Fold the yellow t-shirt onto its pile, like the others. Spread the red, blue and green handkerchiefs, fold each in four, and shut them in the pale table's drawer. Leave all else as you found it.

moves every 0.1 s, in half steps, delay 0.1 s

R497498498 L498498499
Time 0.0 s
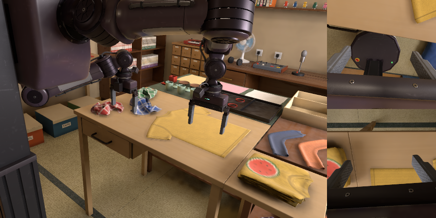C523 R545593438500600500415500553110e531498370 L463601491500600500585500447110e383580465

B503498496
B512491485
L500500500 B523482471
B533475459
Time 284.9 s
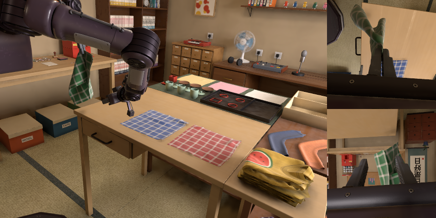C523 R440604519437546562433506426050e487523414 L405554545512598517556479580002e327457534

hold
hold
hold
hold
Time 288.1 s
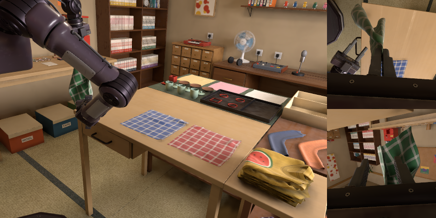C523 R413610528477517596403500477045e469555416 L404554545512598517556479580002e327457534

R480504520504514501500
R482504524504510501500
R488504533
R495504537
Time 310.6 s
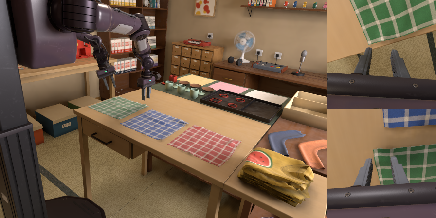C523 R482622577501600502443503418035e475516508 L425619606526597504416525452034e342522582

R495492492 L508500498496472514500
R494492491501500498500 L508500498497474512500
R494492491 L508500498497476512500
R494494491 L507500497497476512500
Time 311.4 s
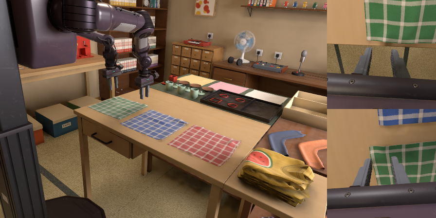C523 R479620575502600504443504418035e479514506 L429619606507600505437508423034e358523581

R495496492 L505500496499484509500
hold
hold
L498498499500500500500
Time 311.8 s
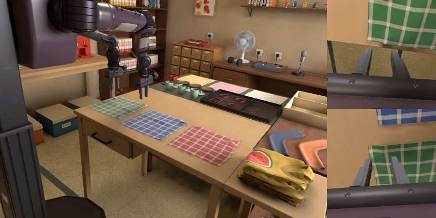C523 R479619575503600504443505418035e479513506 L430620606503600504442505418034e362524580

L498498499
hold
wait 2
R498498496
R496496495
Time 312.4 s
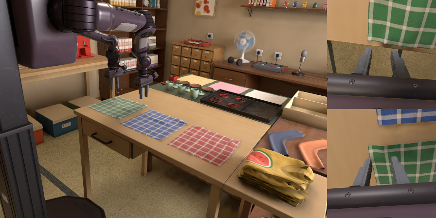C523 R479619575503600504443505418035e479513506 L430620606503600504442505418034e363524580

hold
R501498496
hold
hold
R502504497500502500500 L502504497
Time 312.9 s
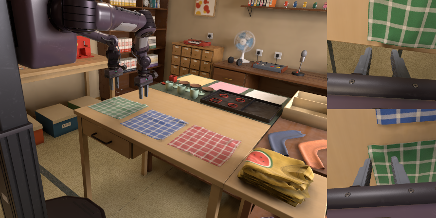C523 R478619575503600504443505418035e480513506 L430620606503600504442505418034e363524580

R506512499497502501500 L506510499499500502500
R506518499 L510516499496502502500
R504520501499502502500 L511518498496504502500
R506522499496502502500 L508520498
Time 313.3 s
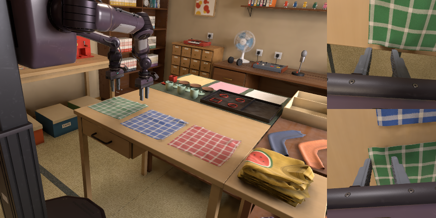C523 R480623575502600502442503419035e476517507 L432623607501600502441503419034e368525578

R504522498 L507522497499502502500
R502522497497502501500 L502522497496502502500
R501522496 L501522498496502502500
R498522496 L499522497
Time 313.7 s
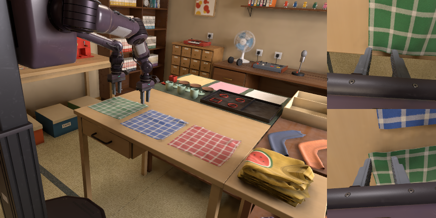C523 R481629576501600500441500419035e469523510 L433629607500600500440500420034e374528574

R499520494500500500500 L498520496
R500516493 L499516494
R499514494 L498512496
L498508496
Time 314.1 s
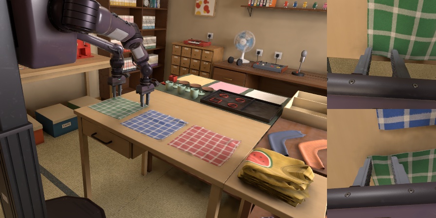C523 R481633576501600500441500419035e465527511 L433633607500600500440500420034e376530573

hold
hold
hold
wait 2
R498496489 L496496495
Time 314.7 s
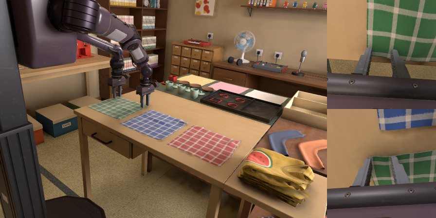C523 R481634576501600500441500419035e464528511 L433634607500600500440500420034e376531572

R499494487
hold
hold
hold
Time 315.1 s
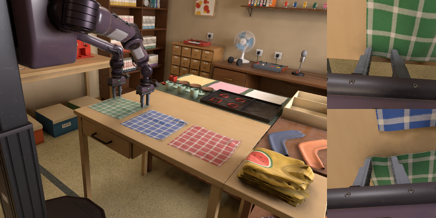C523 R481633576501600500441500419035e466527510 L433633607500600500440500420034e376531572

R497500493
R497502493 L498500496
R498504492
R498506492 L496500495
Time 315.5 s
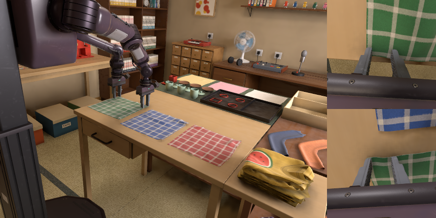C523 R481634576501600500441500419035e465528510 L433634607500600500440500420034e376531572

R498508492500500500497 L498500496
R498508492500500500509
R498506492 L499500497
L498502499
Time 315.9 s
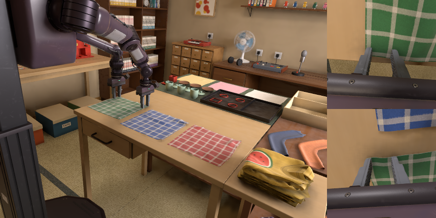C523 R481634576501600500441500420035e463529511 L433634607500600500440500420034e377531572

R498506492500500500506 L499500497500500500496
R497506491 L498500496
R496506488500500500504 L496502495500500500492
hold
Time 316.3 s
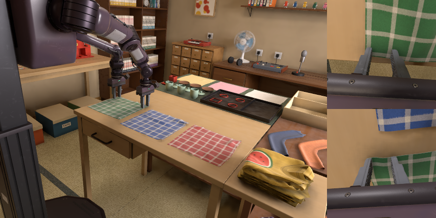C523 R481634576501600500441500420029e464528510 L433634607500600500440500420033e376531572

R498506489500500500507 L496500495502500501497
R496506488 L494500494
R496508488500500500506 L496502495500500500497
L497502493
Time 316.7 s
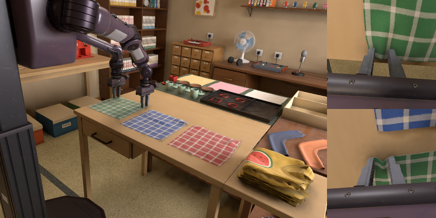C523 R480634575500600500441500420023e466528510 L432634606500600500440500420021e375531573

R498506489500500500507 L497502493500500500497
R496506488
R497506491500500500496 L496502495500500500497
R498506489
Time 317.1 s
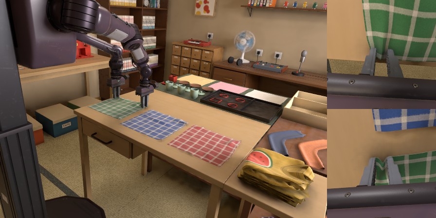C523 R480634575500600500441500420017e467527510 L432634606500600500440500420016e374531573

R497506491500500500497 L496502495500500500497
R497506491 L494502494
R497506491500500500493 L494502494500500500494
R498506489500500500493 L495502492499500502494
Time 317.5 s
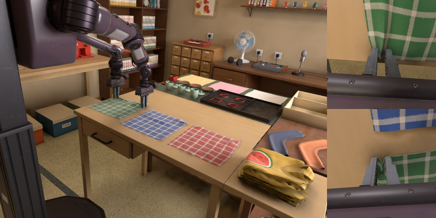C523 R480634574500600500440500420008e468527509 L432634605500600500440500420006e373531574

R498508489 L498502496500500500495
L498502496
hold
hold
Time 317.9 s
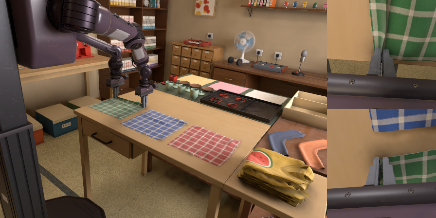C523 R479634574501600500440501420005e469526509 L432634605501600500440500420003e373531574

hold
hold
R496492488501498498500 L497486493503500499500
R494476487504498498500 L494470491506500499500
R494464487506500494495 L493462488508500495500
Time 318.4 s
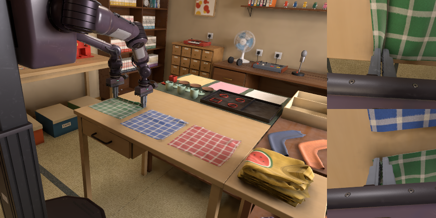C523 R479632573501600502441502419004e474523507 L431631605501600502440502420003e369530576

R492462483507500493500 L491462485509500494500
R489464481509500494500 L489464483509500494500
R487464480509500494500 L488466482509500494500
R485466479509500494500 L485468479509502494500
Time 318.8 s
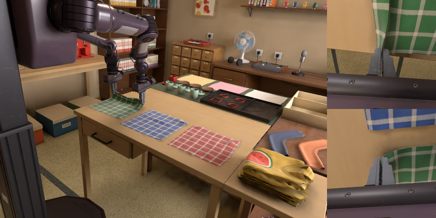C523 R477624570507599508441511420003e485516502 L429624601506599509440511421003e358527580

R484468477509500494500 L485468476509502494500
R482470472509500494500 L481470474509500494500
R479472467509500494500 L479472470510500492500
R477476466510500492500 L479474467510500492500
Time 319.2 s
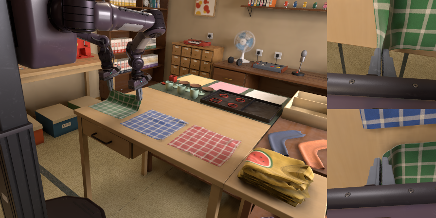C523 R473618564512598515442519421003e492511496 L425617596511598516440520422003e347525581

R475478465510500492500e514484485 L475480465510500492500
R475484462512500493500e514482485 L474486464510500492500
R473488461512500493500e511492486 L475490462509500494500
R474494459510500492500 L475492462510500492500e469496496
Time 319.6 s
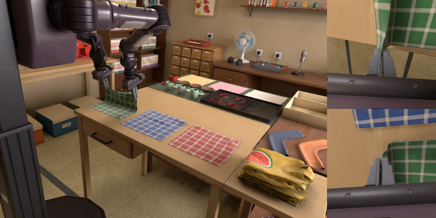C523 R467614556517596523444529423003e495507492 L420614588517596523442529424003e337524581

R476498460510500492500 L475496465510500492500
R475504462510500492500 L475504465510500492500
R474510464510500492500 L475510465510500492500
R477514466510500492500 L477514466510500492500
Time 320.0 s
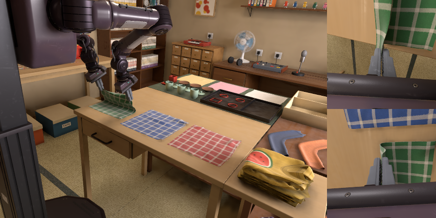C523 R461615548523592531445538425003e496508491 L414614581523592531444538426003e330524580

R479518467510500492500 L479518470510500492500
R481522471509500494500 L481520474510500492500
R483524475509500494500 L483522475510502492500
R486526477510500492500 L486526477509502494500
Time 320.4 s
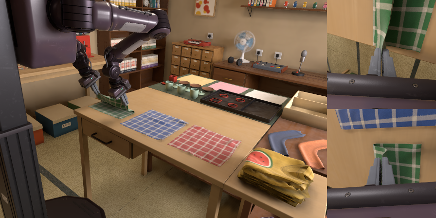C523 R457620542528589537448546428003e495513492 L410619575528588537446547430003e324527577

R487526480510500492500 L487528480509500494500
R489528483509500494500 L489526483509500494500
R492528487508500495500e486520510 L493526486509500494500
R493526488506498494500 L495526490507500493500
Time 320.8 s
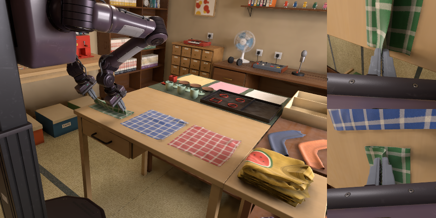C523 R455626539532585543450553432003e492519494 L408625571532585543448553433003e322529576

R497524491506500494500e492526502 L497524493507500493500e516500505
R499514494505500496500e496522495 L498514496
R499504497
hold
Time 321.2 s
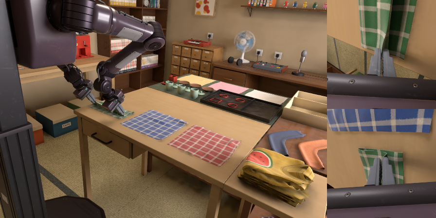C523 R454629538534582545452557433003e491523494 L407629571534582545450557435003e324529577

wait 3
R500500500 L501500498
R501500503 L503500499
hold
R500500500
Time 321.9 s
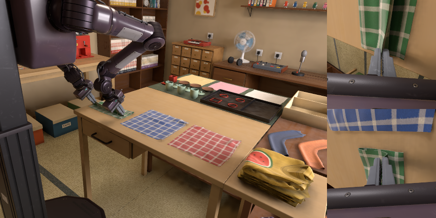C523 R454630539534582545452557433003e490523494 L407629571534582545450557435003e324529577

hold
hold
R505482503498500503500 L505484503499500502500
R511464509494500506500 L510468511495500504500
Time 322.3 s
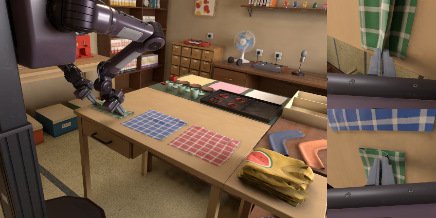C523 R455628539534583545452556433003e491522494 L408628571534583545450556434003e323529577

R513458513493502507500 L510462514491500506500
R511460512493502507500 L508462513491500506500
R511460512492500505500 L510462514493500507500
R513462513492500505500 L512464515493500507500
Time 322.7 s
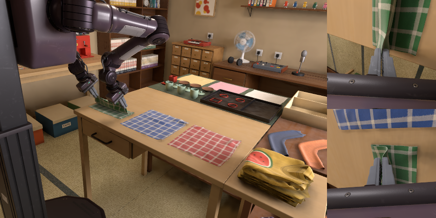C523 R457619542530587539449549430003e495516491 L410619575530587539447550431003e322527577

R515466517490502508500e509470494 L515468517490500508500
R519470522486500510500e509468494 L517470521486500510500
R521474523485500512500e507474493 L518472524485500512500
R521474523485500512500 L520472525487500513500
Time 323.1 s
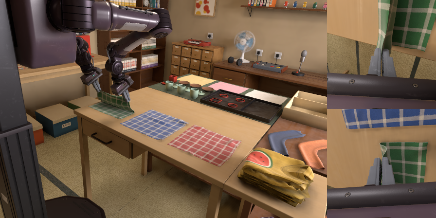C523 R461613547523592531445538426003e497509489 L414613580524592531444539427003e328525579

R519472522486500510500 L519472522487500513500
R518474524486500510500 L519474522486498510500
R518492524489500510500 L519492522489498510500
R518508524493500507500 L519510522491500506500
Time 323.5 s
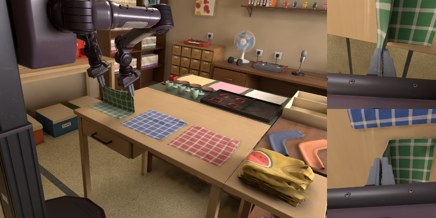C523 R465609553516596521443526422003e497506489 L418609585516596522442527423003e336523581

R519518522494500506500 L518516524494502506500
R517518518495500504500 L516516520495500504500
R503516502501500498500 L503516502501500498500
R490514486509500494500 L491514485509500494500
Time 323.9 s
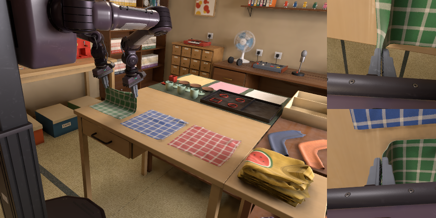C523 R469613557514597518442523422003e496509491 L421613589514597518441523423003e340525581

R482512476510500492500 L484512477512500493500
R483514475510500492500 L482514476510500492500
R485518479513500492500 L484520480512500489500e471506493
R485522479514500490500 L484522480515500488500
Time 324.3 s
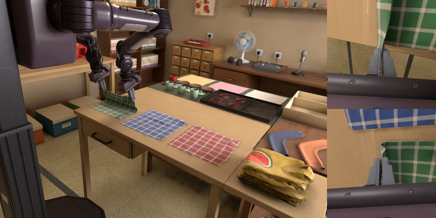C523 R465616552520594526444533424003e497511490 L418617585520594527443534425003e334526580

R485524479515500488500 L485522479515500488500
R484522477515500488500e493516507 L485522476514500490500
R484520477515500488500e492516509 L484522477515500488500
R484520477514500490500e490520508 L485520479515500488500
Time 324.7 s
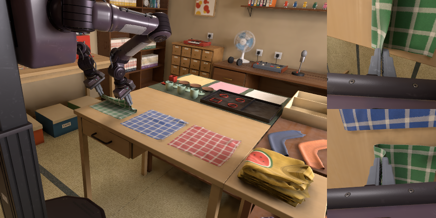C523 R462622548528589537447546428003e495515491 L415622580528589537446546429003e327529578

R486520481513500492500 L486518481511502490500
R490516486512500493500 L489514483510502492500
R493514486510500492500 L493514486510500492500
R490514486510500492500 L493514486510500492500
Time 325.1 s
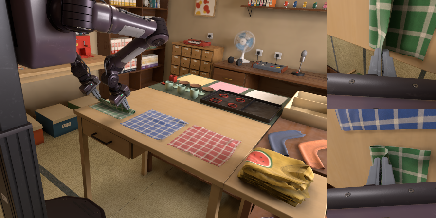C523 R459626545533583544450555433003e494520492 L412626577533583544449555434003e323530576

R489514483509500494500 L491514485510500492500
R491512485509500494500 L490512486510500492500
R490514486510500492500 L493512486510500492500
R492514487509500494500 L492512487509500494500
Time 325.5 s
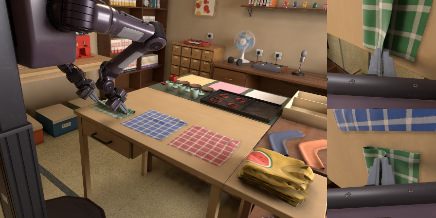C523 R457629542538578550454562437003e491524493 L410629574538578549452562438003e325530577

R495508490505500496500 L494506491505500496500
hold
L499500497
hold
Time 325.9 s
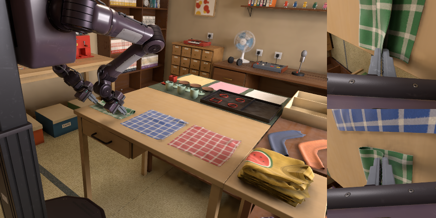C523 R456630541539577551455564438003e490526493 L409630573539577551453564439003e326530577

hold
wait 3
R499496497499500502515 L499496497500500500515
R498494496496500502521 L498494496499500502521
R498492496496500502500 L498492496498498503500
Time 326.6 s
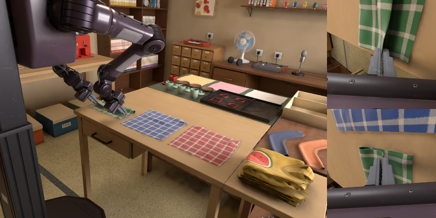C523 R456630541538578550454563437005e491526493 L409630573539577551453564439003e325530577

R498494496496500502529 L497494493495498504531
R496494495495500504500 L497494491492500505500
R494494491493500507509e504490498 L494494491492500505513
R493492488491500506500e507488500 L495494490493500507500
